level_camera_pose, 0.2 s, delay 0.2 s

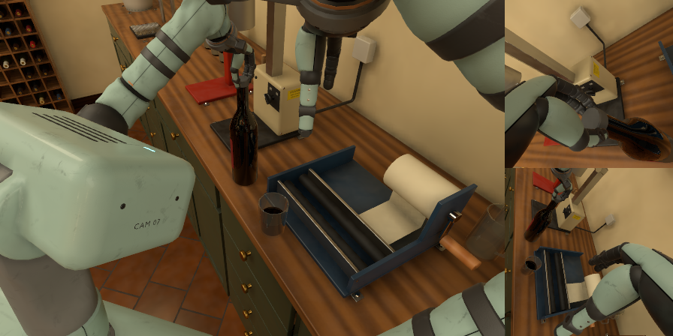R 63 169 297, 0 100 0, 29 0 96, 81, tips 13 -10 103, 18 89 104, 3 90 105. L -25 348 706, 0 100 0, -53 -1 -85, 24, tips 12 -21 104, 19 -57 105, 4 -57 105. Camera 646, 0 66 75, 100 1 0
R516542324500600500529500596081t500500500i500500500m500500500 L494587426500600500447499415024t500500500i500500500m500500500

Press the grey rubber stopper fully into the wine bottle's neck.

L494586426500600500447500415030t500503500i500497500m500497500
